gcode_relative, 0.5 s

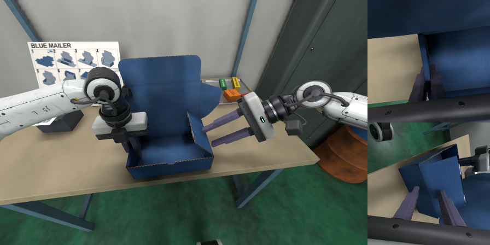R 413 -132 90, 14 78 -61, 43 51 74, 48. L 419 120 24, 0 0 -100, 1 -100 0, 9. Base. Head -7 44. Camera 151 -11 414, 72 -9 -69, -13 -99 0

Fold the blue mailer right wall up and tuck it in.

T1 G91 G1 X3.4 Y10.5 Z-6.5 A-18.1 B-1.0 C10.0 S48.0
T2 G91 G1 X0.0 Y0.0 Z0.0 A0.0 B0.0 C0.0 S0.0
